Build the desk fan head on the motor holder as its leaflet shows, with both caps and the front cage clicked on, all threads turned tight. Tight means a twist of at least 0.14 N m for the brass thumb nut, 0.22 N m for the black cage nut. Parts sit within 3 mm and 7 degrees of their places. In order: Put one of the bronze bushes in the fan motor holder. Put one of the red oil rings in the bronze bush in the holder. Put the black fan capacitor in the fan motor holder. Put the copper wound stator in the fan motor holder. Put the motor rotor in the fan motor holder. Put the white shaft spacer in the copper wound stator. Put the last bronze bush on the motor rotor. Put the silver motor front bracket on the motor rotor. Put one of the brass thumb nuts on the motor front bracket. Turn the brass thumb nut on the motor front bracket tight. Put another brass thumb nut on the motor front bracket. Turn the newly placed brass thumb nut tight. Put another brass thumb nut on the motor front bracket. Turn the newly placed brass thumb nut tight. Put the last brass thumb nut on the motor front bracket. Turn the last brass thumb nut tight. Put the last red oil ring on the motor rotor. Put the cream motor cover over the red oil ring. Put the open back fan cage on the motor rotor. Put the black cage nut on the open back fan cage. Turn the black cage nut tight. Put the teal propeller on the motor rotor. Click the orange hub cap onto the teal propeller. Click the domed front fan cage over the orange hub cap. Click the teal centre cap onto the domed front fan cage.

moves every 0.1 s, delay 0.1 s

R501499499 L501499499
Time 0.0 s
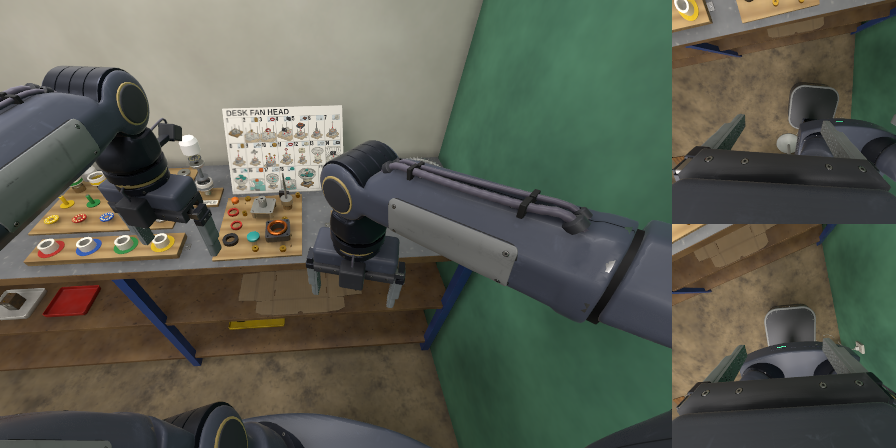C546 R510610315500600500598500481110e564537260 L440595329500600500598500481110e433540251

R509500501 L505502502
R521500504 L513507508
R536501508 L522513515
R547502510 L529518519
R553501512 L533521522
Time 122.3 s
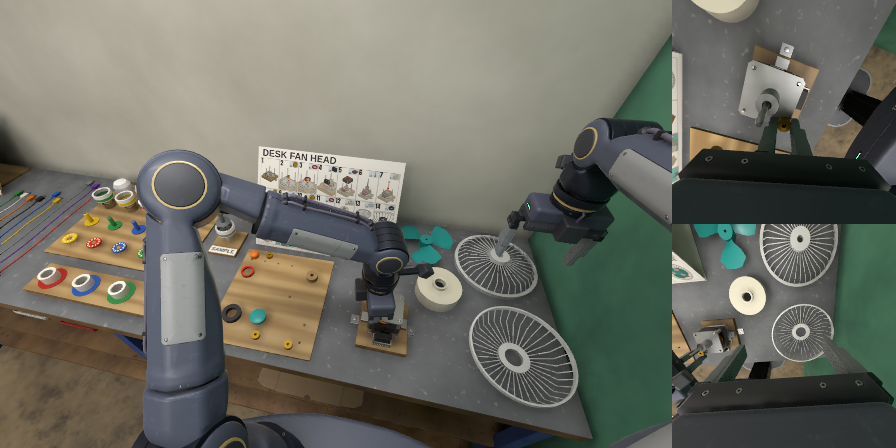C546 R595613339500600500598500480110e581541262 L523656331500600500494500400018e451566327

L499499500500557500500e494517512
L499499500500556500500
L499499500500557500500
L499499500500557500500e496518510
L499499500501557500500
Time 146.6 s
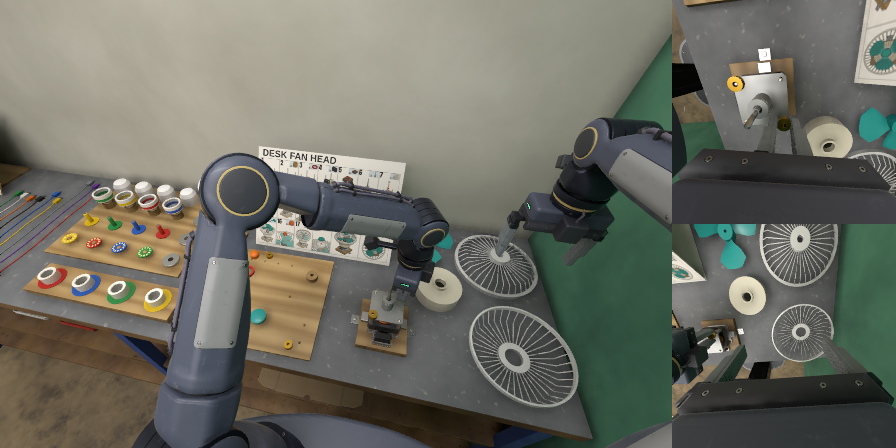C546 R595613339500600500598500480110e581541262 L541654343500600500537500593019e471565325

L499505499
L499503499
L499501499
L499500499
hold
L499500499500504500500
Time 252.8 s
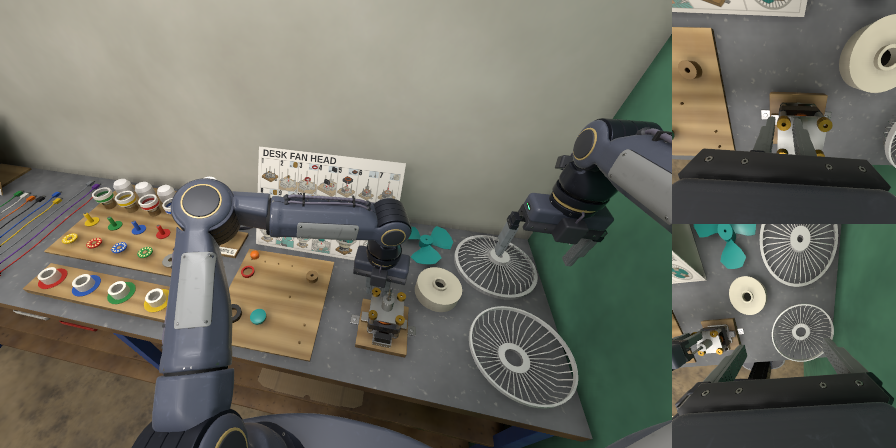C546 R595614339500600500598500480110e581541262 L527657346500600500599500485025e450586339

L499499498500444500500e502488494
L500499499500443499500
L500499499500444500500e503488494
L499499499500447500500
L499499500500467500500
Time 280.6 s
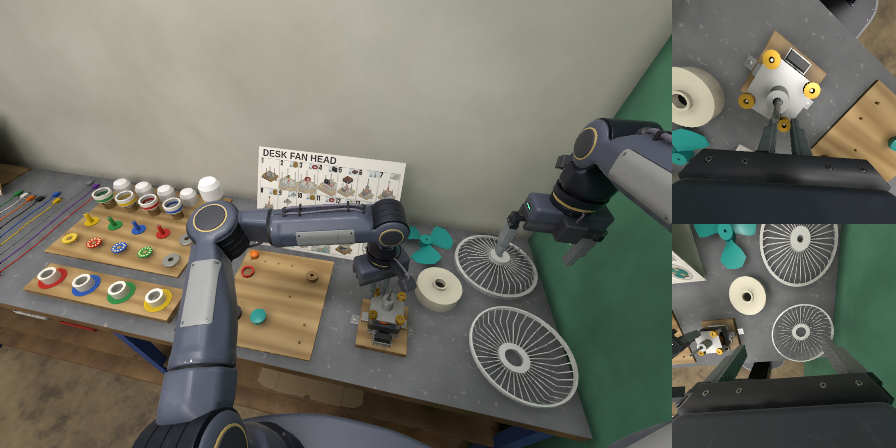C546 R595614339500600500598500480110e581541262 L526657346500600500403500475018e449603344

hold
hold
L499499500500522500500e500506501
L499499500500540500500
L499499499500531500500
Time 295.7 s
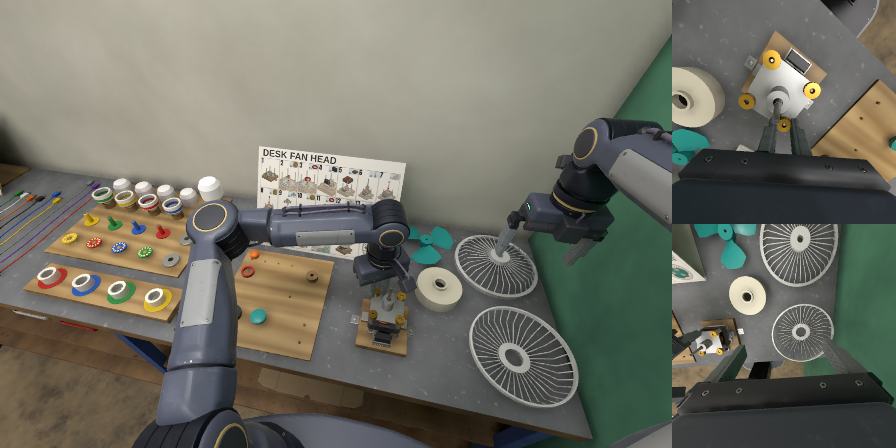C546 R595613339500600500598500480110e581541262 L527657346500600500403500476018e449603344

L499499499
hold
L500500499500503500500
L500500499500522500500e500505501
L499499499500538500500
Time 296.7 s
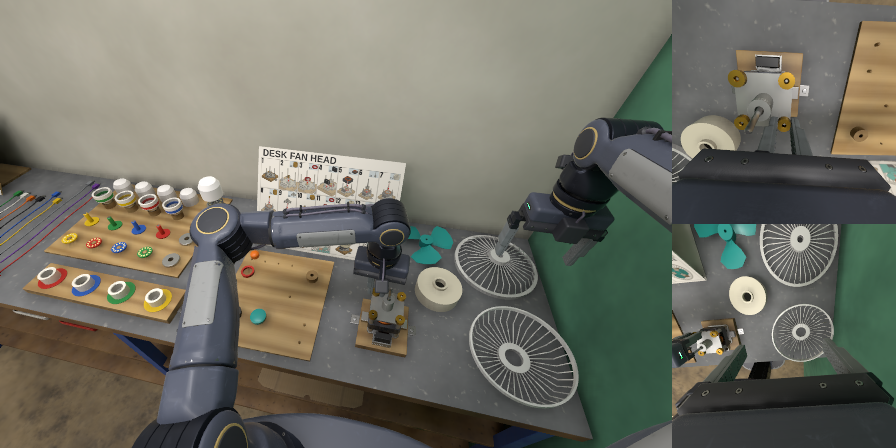C546 R595613339500600500598500480110e581541262 L527657346500600499403500525018e449605345

L499499499500540499500
L499500499501530500500
L500500499501511500500
L500499499500502500500
hold
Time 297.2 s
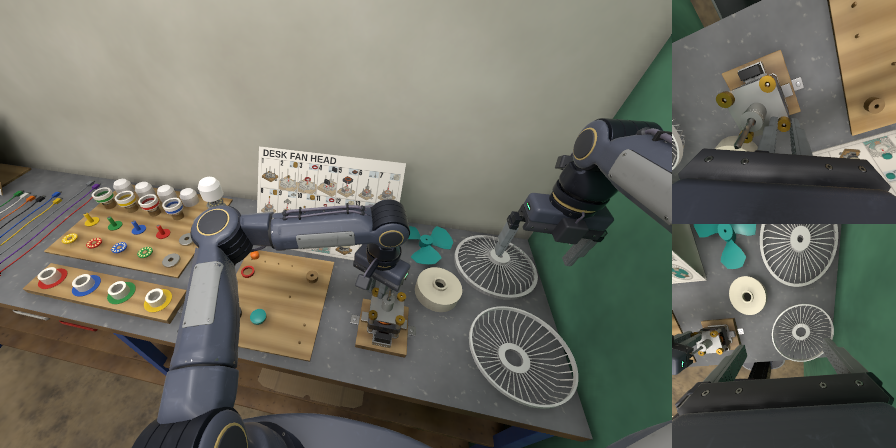C546 R595614339500600500598500480110e581541262 L527657346500600500420500560018e449607345

L499499499500503500500
L499499499500522500500e501506501
L499500499500538500500
L500500500500530500500
hold
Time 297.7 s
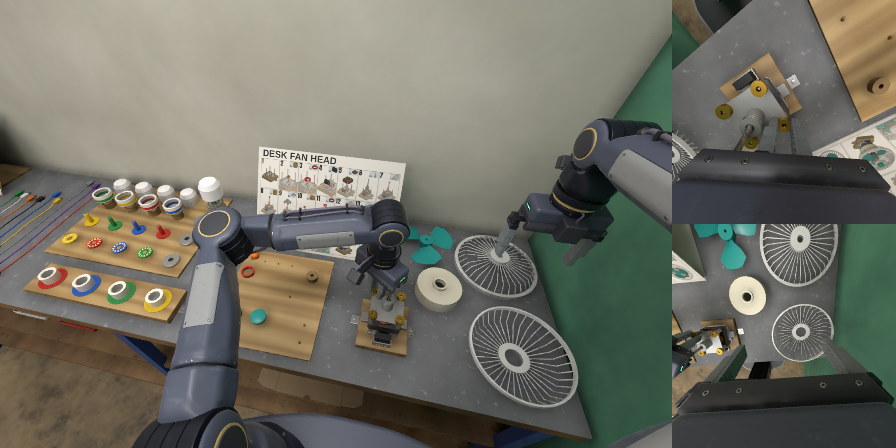C546 R595614339500600500598500480110e581541262 L526657346500600500440500580018e449608345

hold
L499499499
L499499499500500500510
L499499499500500500507
hold
hold
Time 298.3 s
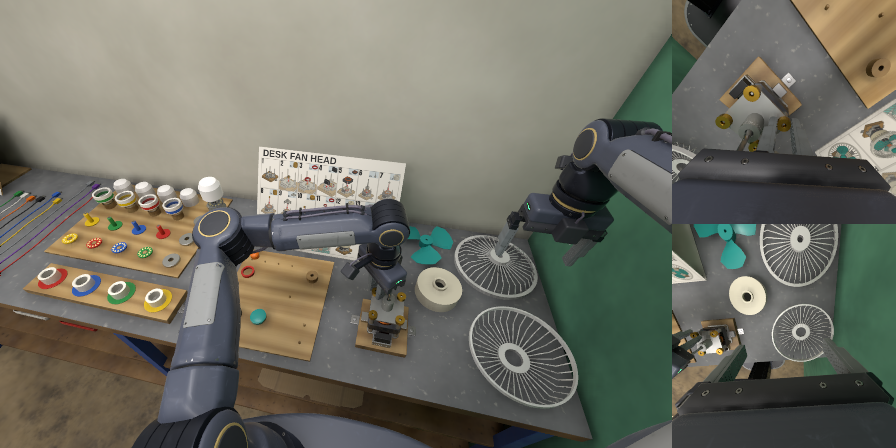C546 R595614339500600500598500480110e581541262 L526657346500600500449500586026e449608345

L500500499500497500500
L500500499500479500500e500500500
L500499499500458500500
L499499499500449500500e499495499
L499499499500446500500
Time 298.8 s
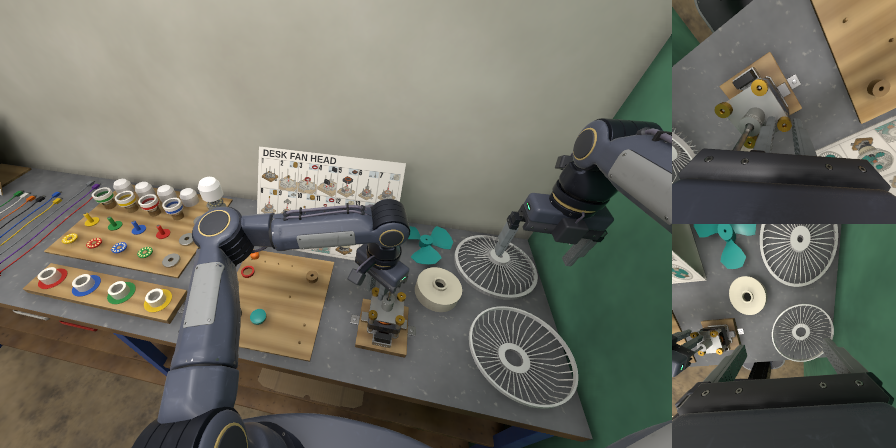C546 R595614339500600500598500480110e581541262 L527657346500600500425500567025e449607345

L499499499501447500500e499495499
L500499499501447500500
L500500499500446500500e500495499
L499499499500451500500
L499499499500468500500
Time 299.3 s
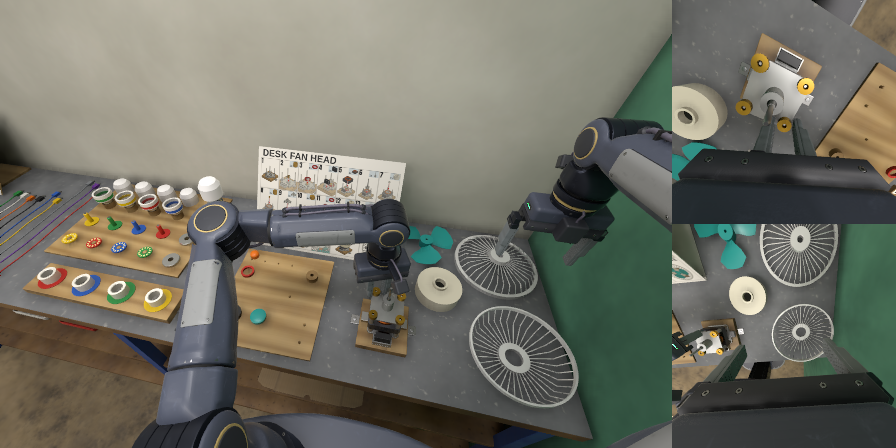C546 R595613339500600500598500480110e581541262 L527657346500600500403500475025e449603344

hold
hold
L499500500500500500476
hold
hold
L500499499
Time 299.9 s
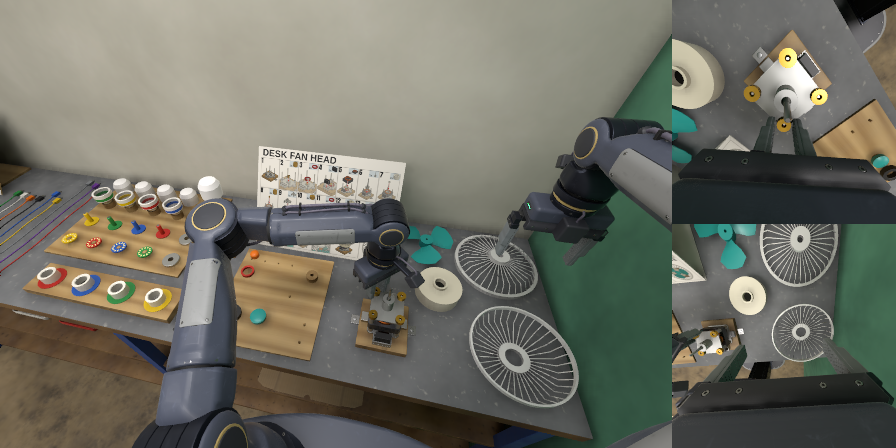C546 R595613339500600500598500480110e581541262 L526657346500600500414500448025e448602344

hold
hold
L499499499500504500500
L499499499500522500500e501508502
L499499499500538500500
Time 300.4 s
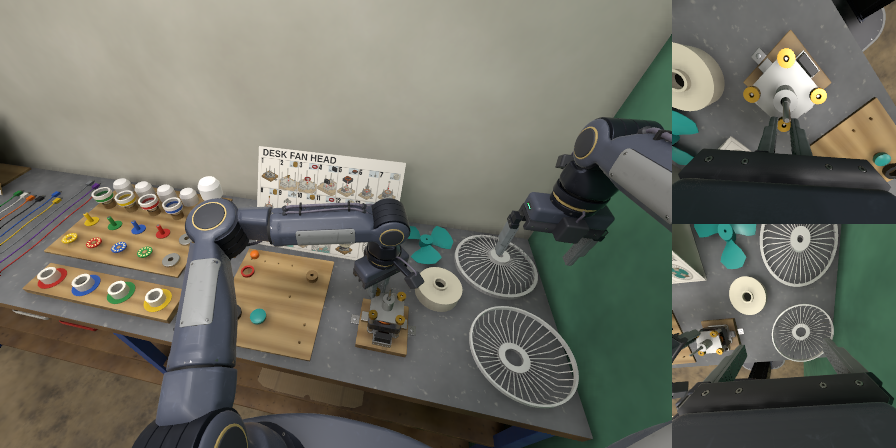C546 R595613339500600500598500480110e581541262 L526657346500600500412500453018e448602344

L500500499500530500500
L500500499500511500500
hold
hold
L499499499500522499500e501506501
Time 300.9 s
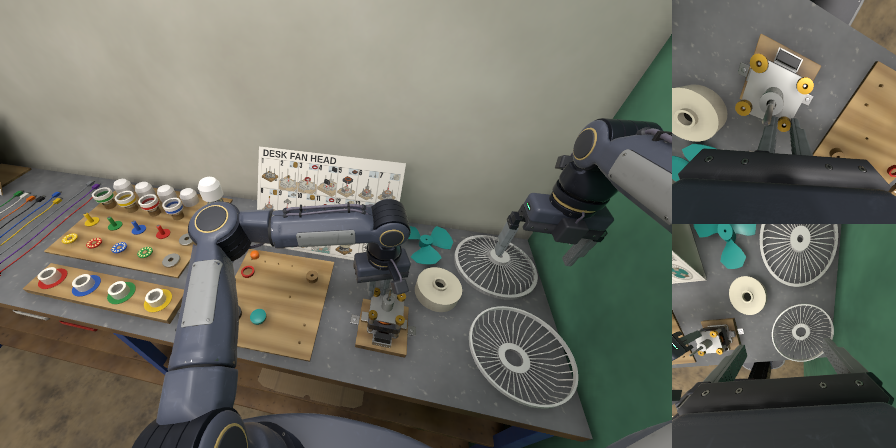C546 R595614339500600500598500480110e581541262 L527657346500600500401500486018e449604345

L499499499500540499500
L499499499500530500500
L500499499501511500500
hold
L499499500500500500500
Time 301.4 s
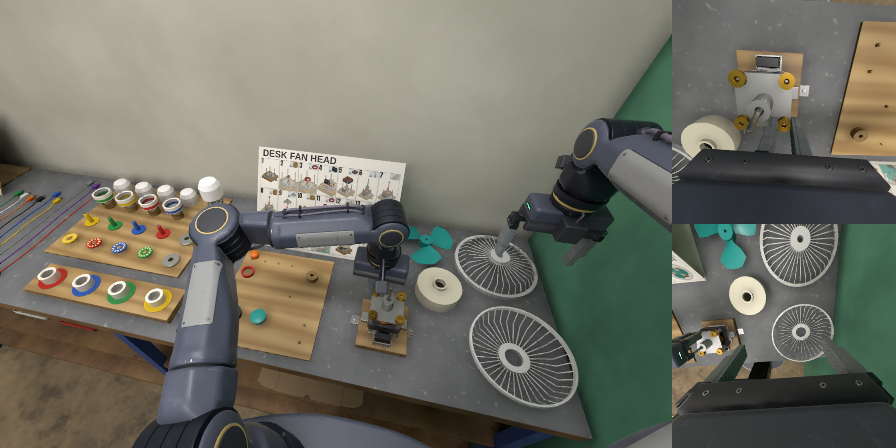C546 R595614339500600500598500480110e581541262 L527657346500600500403500524018e449605345

L499499500
hold
L500500499500504500500
L500500499500522500500e501506501
L500499499500538500500
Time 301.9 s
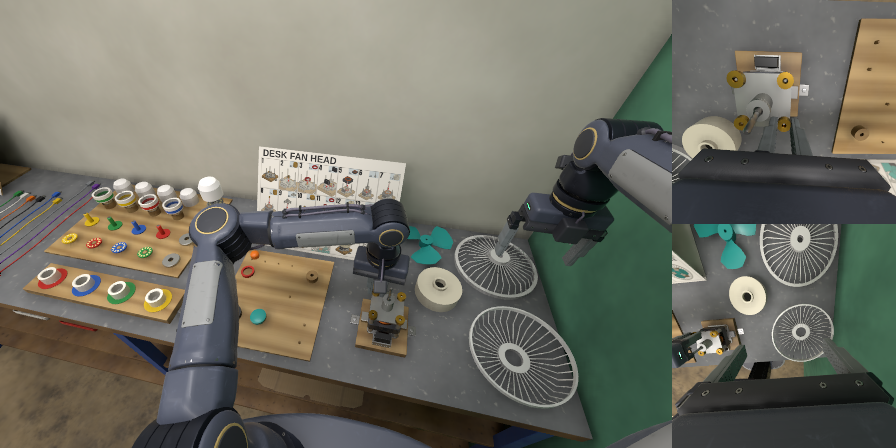C546 R595614339500600500598500480110e581541262 L527657346500600500405500530018e449605345

L499499499500530500500
hold
hold
hold
L500497499
L500496499e499501500
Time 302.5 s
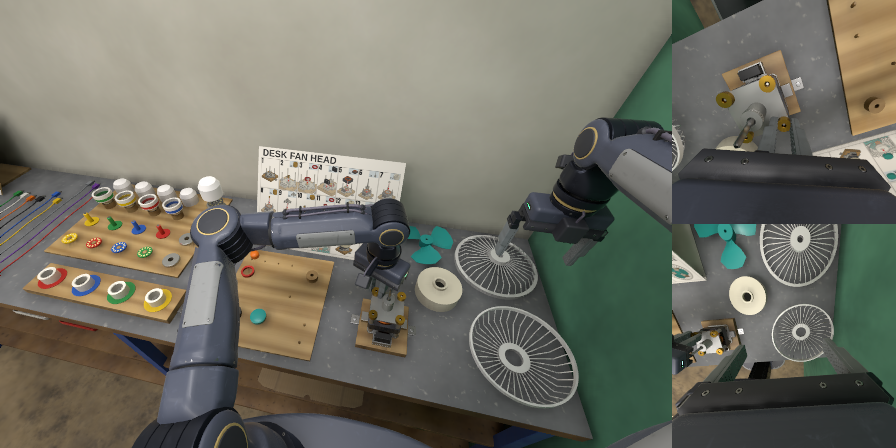C546 R595613339500600500598500480110e581541262 L526657346500600500420500560018e449606345

L499496499e499502500
Le499501500
hold
hold
L500496499
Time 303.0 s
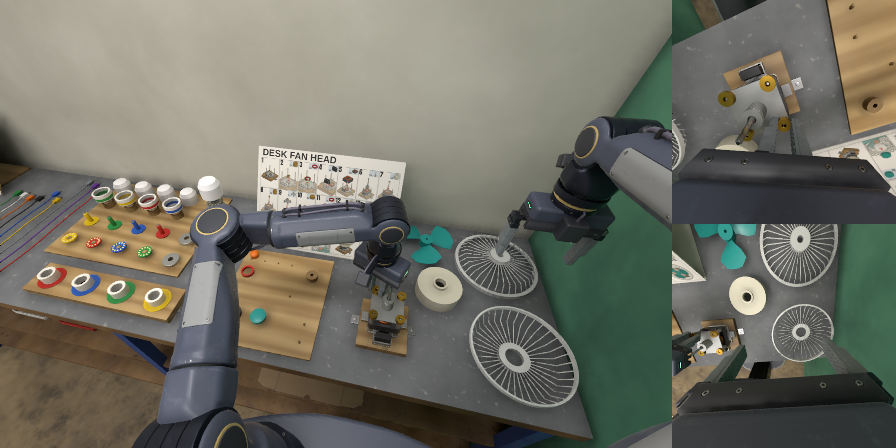C546 R595613339500600500598500480110e581541262 L526656346500600500420500559018e449606345

L500492499
L500493499
hold
hold
L499502499
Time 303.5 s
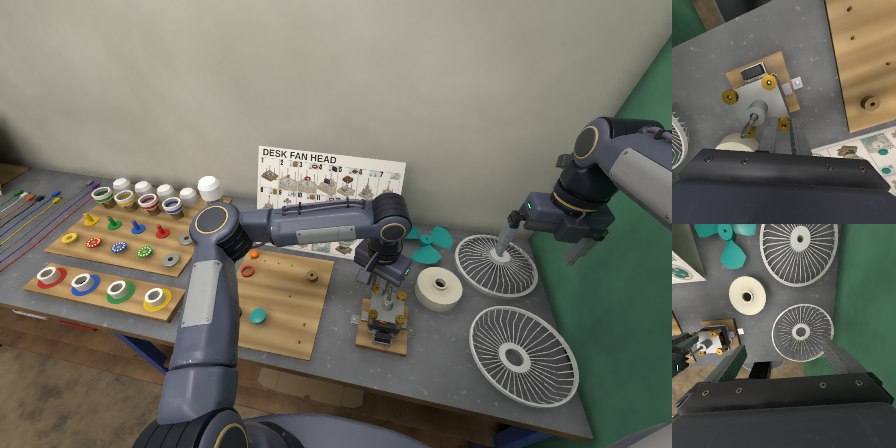C546 R595613339500600500598500480110e581541262 L527653346500600500420500559018e449605345

L499504499
L499506499
L499505499
L499503499
hold
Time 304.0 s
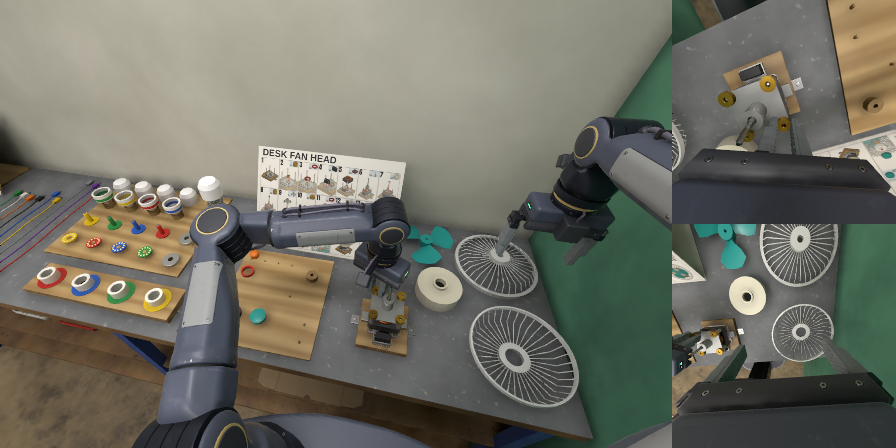C546 R595613339500600500598500480110e581541262 L526656346500600499420500559018e449606345

hold
hold
L500499499501477500500e499499500
L500498499501454500500e501498500
L500498499500444500500
L499499500500445500500e500493499
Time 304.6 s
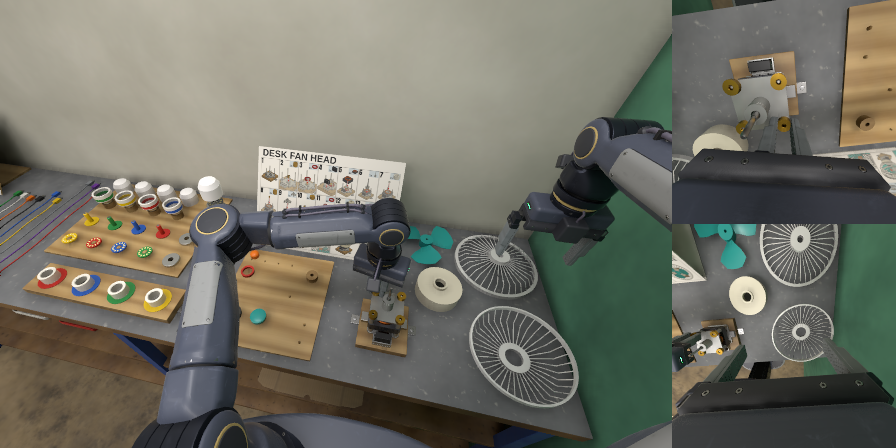C546 R595613339500600500598500480110e581541262 L526656346500600500405500530018e449606345

L499498499500443500500
L499498499500443500500e499492498
L500498499500444500500
L500499499500444500500e500492498
L499498499500443500500
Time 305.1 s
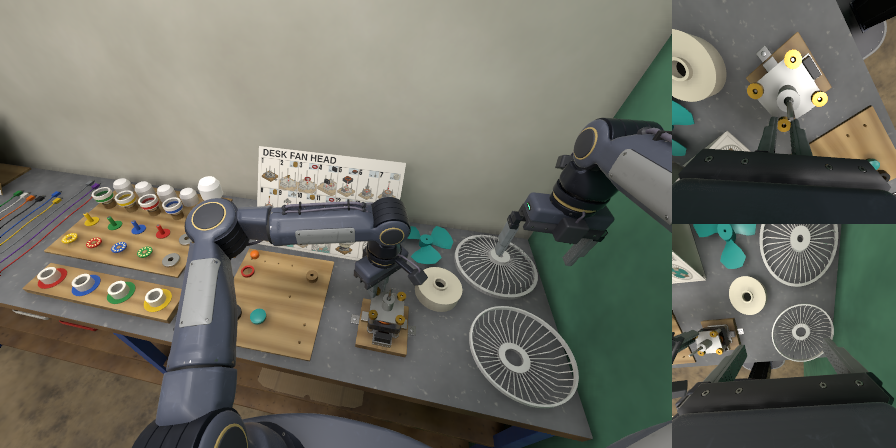C546 R595613339500600500598500480110e581541262 L526656346500600500425500434018e448601344

L499496499500447500500e499491498
L499485499500467500500
L499474499500486500500
L496473500500495499500
L491476500500494498500
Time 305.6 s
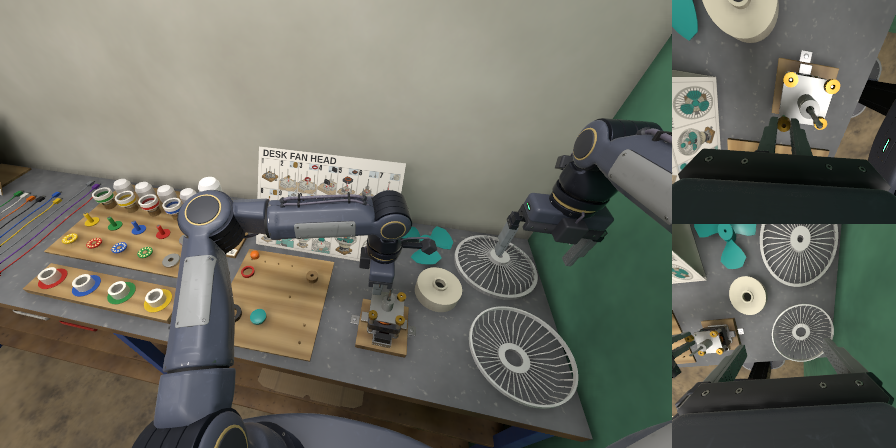C546 R595614339500600500598500480110e581541262 L526650346500600500488500401018e448594342

L480482502500489496500e474494493
L470487503500484495500e461496490
L462491503500482494500e454496486
L461494503500482494500e452496483
L462497504501482494500e455497480
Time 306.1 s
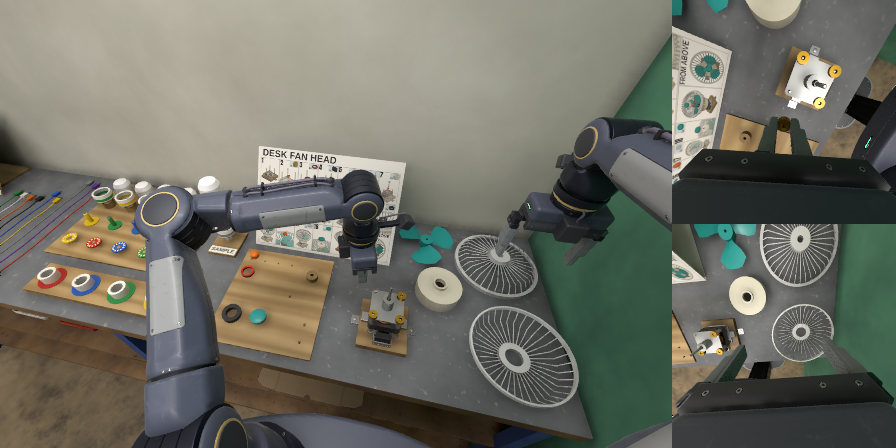C546 R595613339500600500598500480110e581541262 L515641347507600501510500401018e433589337

L461497505501482494500e455498476
L461498504502482495500e457498474
L461499504502481495500e459498471
L462500505502482495500e462498469
L462502505503482495500e464501468
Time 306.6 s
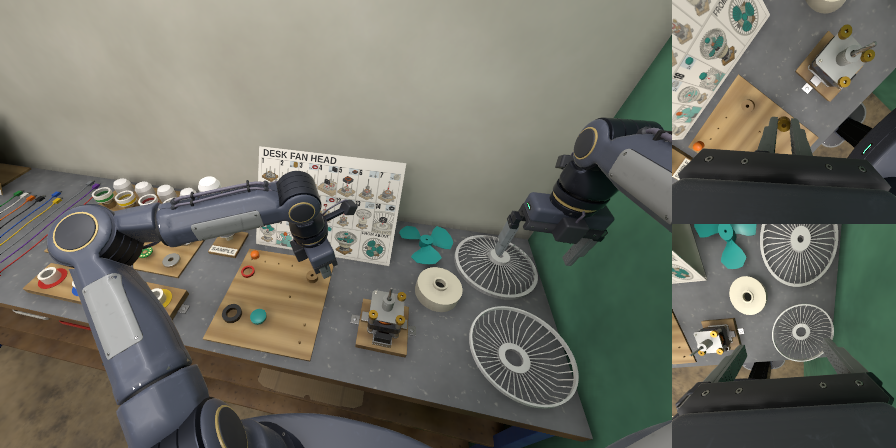C546 R595613339500600500598500480110e582541262 L494640350517598508543500410018e409588323

L461505505503482495500e466502466
L462508505504482496500e469504466
L464513505504482496500e473506468
L466518505504482496500e476507469
L470523504504482496500e480509473
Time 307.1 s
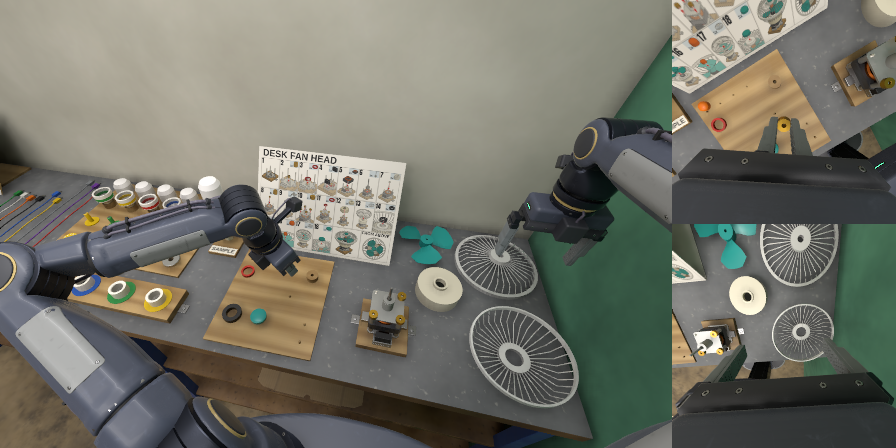C546 R595613339500600500598500480110e582541263 L474644353521596521570500429018e392590306

L474528504505482497500e484510478
L479532504506481497500e488511484
L483535503506481497500e491512490
L487536502505482498500e493516498
L491535501505483498500
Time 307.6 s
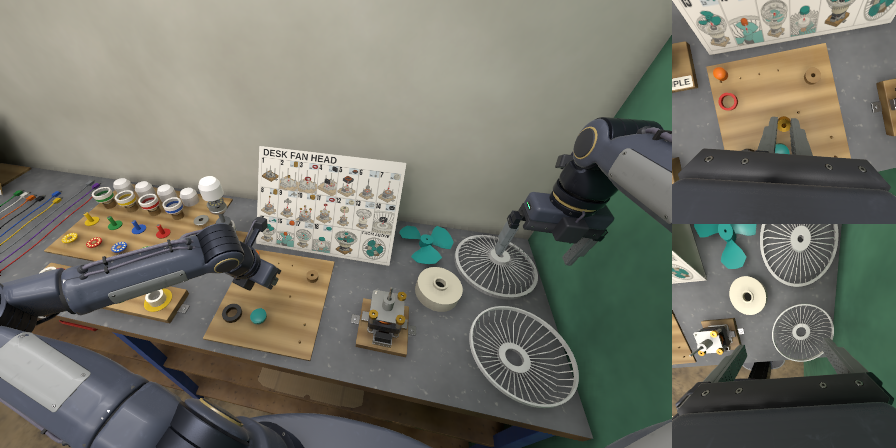C546 R595613339500600500598500480110e582541263 L461660355517592536590500457018e384595295

L495532501505485499500
L498526500504488499500
L499518500503493499500
L500512499501497500500
L500505499
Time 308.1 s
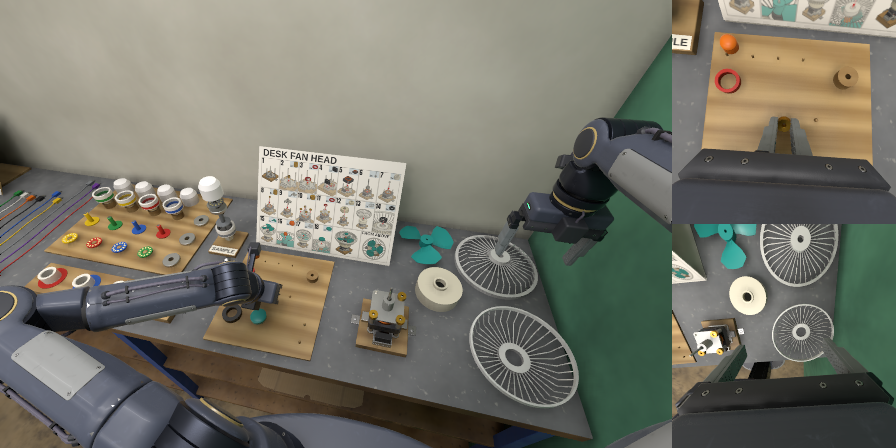C546 R595613339500600500598500480110e582541263 L458676356510588546598500479018e383605298

L500501499500500500515
hold
hold
hold
hold
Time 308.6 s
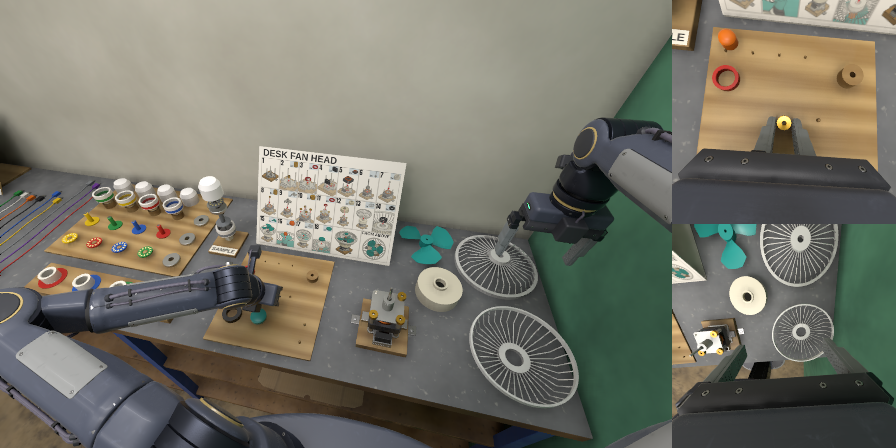C546 R595613339500600500598500480110e582541263 L458677356510588546598500480030e383606299

hold
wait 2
L500500501504500500500
L500500502507500499500
L500500501508500498500
L500499501507500498500
